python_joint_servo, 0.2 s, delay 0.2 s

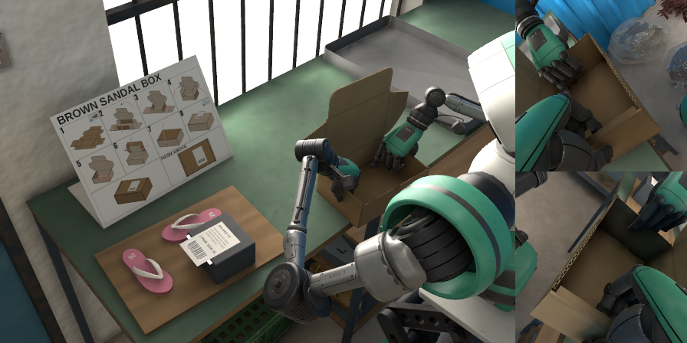R joints 8 50 -12 115 80 -80 -56, 369 -208 850, -1 -2 -100, 11 99 -2, 7, tips 15 13 125, 19 34 102, 5 35 98, -10 34 101, -28 97 106. L joints 41 29 -48 108 71 -80 -41, 386 -1 878, 1 1 -100, 11 99 1, 0, tips 16 -41 122, 18 -58 123, 6 -46 63, -10 -43 56, -22 -41 51. Torso joints 278. Base. Camera -189 792 1867, 54 -48 -69, -66 -75 1
right.servo_j([0.140, 0.867, -0.211, 2.015, 1.401, -1.401, -0.984])
right.gripper.move(0.007)
right.move_thumb(0.015, 0.013, 0.125)
right.move_index(0.019, 0.034, 0.102)
right.move_middle(0.005, 0.035, 0.098)
right.move_ring(-0.010, 0.034, 0.101)
right.move_little(-0.028, 0.097, 0.106)
left.servo_j([0.712, 0.511, -0.846, 1.884, 1.237, -1.388, -0.712])
left.gripper.move(0.000)
left.move_thumb(0.016, -0.041, 0.122)
left.move_index(0.018, -0.058, 0.123)
left.move_middle(0.006, -0.046, 0.063)
left.move_ring(-0.010, -0.043, 0.056)
left.move_little(-0.022, -0.041, 0.051)
torso.move(0.278)
base.move(0.000, 0.000, 0.000)

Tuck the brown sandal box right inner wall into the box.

right.servo_j([0.135, 0.860, -0.218, 1.999, 1.396, -1.390, -1.001])
right.gripper.move(0.000)
right.move_thumb(0.018, 0.027, 0.124)
right.move_index(0.018, 0.029, 0.098)
right.move_middle(0.005, 0.034, 0.095)
right.move_little(-0.028, 0.098, 0.106)
left.servo_j([0.705, 0.507, -0.856, 1.867, 1.230, -1.381, -0.723])
left.move_thumb(0.019, -0.067, 0.109)
left.move_index(0.020, -0.034, 0.112)
left.move_middle(0.006, -0.045, 0.063)
left.move_ring(-0.010, -0.042, 0.056)
left.move_little(-0.021, -0.041, 0.051)
